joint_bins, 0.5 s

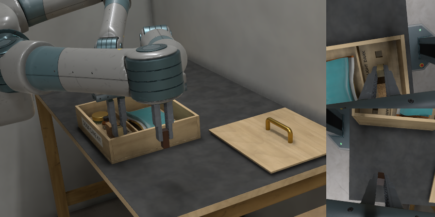R joints 103 66 -103 138 -87 85 -16, 412 -310 136, -1 0 -100, 100 -5 -1, 17. L joints 102 3 -112 125 87 -66 31, 371 -55 59, 0 0 -100, -100 -1 0, 17. Torso joints 720. Base. Camera -83 -1499 741, 36 85 -38, 90 -42 -9

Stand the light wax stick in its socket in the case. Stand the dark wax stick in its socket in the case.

128 128 128 128 128 128 128 29 124 127 125 127 123 129 130 29 128 128 128 128
